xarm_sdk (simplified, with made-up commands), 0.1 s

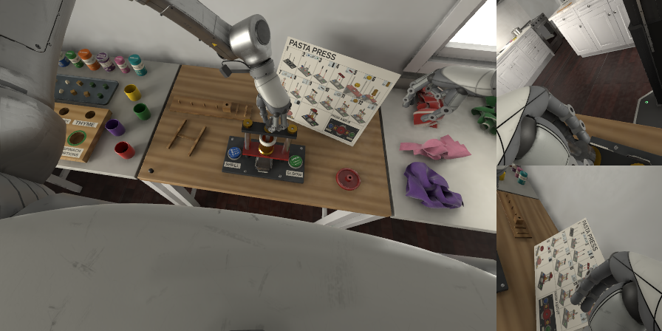R 526 -374 1153, 1 1 -100, 82 57 2, 37, tips 14 24 134, 25 77 135, 7 78 135, -11 43 71. L 495 1 1058, 0 0 -100, 67 74 0, 19, tips 16 -35 133, 26 -69 134, 6 -71 134, -11 -44 65. Base. Head 9 66. Camera 115 7 1581, 40 6 -91, 15 -99 0
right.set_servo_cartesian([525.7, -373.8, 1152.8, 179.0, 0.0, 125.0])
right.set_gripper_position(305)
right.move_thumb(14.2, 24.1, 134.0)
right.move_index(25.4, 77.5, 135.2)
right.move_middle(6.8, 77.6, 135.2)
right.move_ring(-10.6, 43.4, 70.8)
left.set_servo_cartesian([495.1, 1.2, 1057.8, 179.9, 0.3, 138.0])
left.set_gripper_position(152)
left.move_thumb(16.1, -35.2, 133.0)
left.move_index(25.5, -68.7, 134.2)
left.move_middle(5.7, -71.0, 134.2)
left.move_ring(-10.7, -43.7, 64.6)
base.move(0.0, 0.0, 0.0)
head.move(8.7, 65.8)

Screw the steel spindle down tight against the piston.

right.set_servo_cartesian([525.7, -373.9, 1152.7, 179.0, 0.0, 125.0])
right.set_gripper_position(308)
right.move_thumb(14.4, 24.0, 134.0)
right.move_index(25.4, 78.0, 135.2)
right.move_middle(6.8, 78.2, 135.2)
right.move_ring(-10.6, 43.9, 70.4)
left.set_servo_cartesian([495.8, -0.2, 1058.0, 180.0, 0.2, 110.0])
left.set_gripper_position(28)
left.move_thumb(18.1, -62.2, 122.0)
left.move_index(23.5, -55.7, 130.2)
left.move_middle(5.7, -57.0, 128.2)
left.move_ring(-10.7, -44.8, 62.4)
